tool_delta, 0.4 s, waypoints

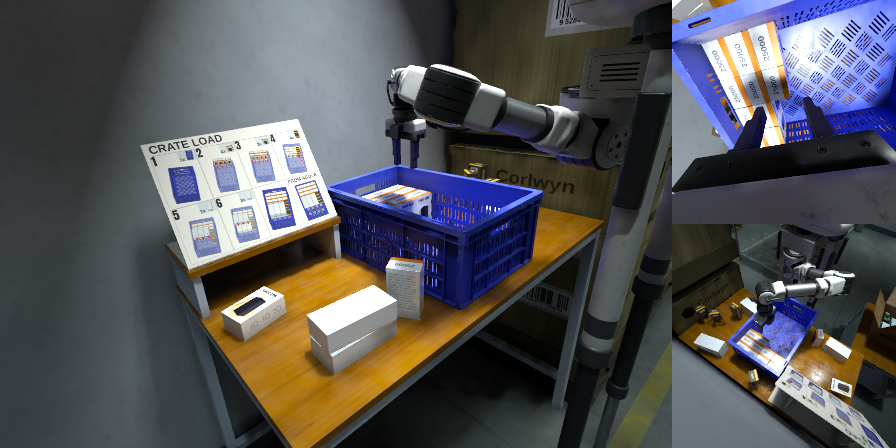R 179 254 1027, 1 100 4, 60 3 -80, 52. Base. Camera 1327, -3 39 92, 100 9 0

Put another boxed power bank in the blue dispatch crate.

R499500500500500500500 B484542542
